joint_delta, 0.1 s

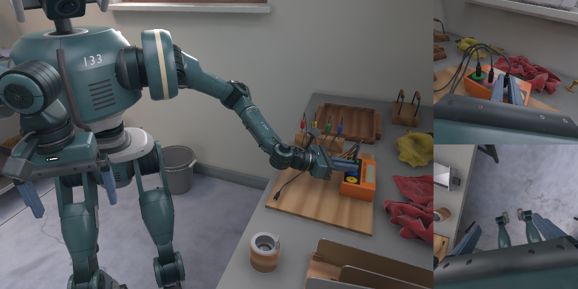R joints 112 10 -100 91 -68 84 -102, 415 28 260, 0 0 -100, 0 -100 0, 110. L joints -44 44 27 103 -34 -63 -78, 247 713 84, 27 95 -17, 96 -27 -1, 10. Torso joints 363. Base. Camera 846 190 598, -84 17 -52, 23 97 -4

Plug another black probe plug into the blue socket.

R500499500498500501500500 L505500493492500503502490 B500500500
